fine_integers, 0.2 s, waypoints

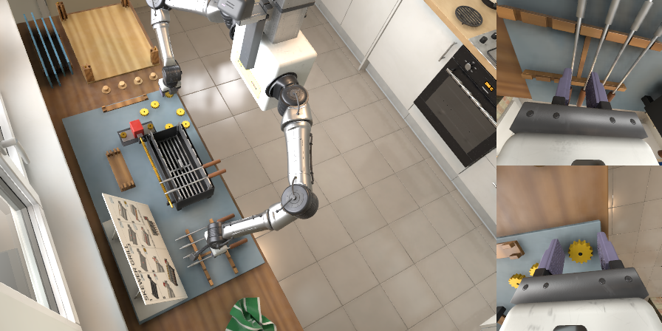R 301 -311 854, 0 -24 -97, -100 0 0, 56. L 448 507 908, -1 0 -100, 0 -100 0, 27. Base. Camera 757 857 2454, -34 -35 -87, -87 46 16
30064,-31143,85386,20923,-20958,2552,5577,44752,50720,90825,31405,13,-90,2683,0,0,0

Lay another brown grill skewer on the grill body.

30082,-31154,85385,20928,-20956,2546,5577,44890,51930,89425,31423,-1,-11,2683,-3,-11,3
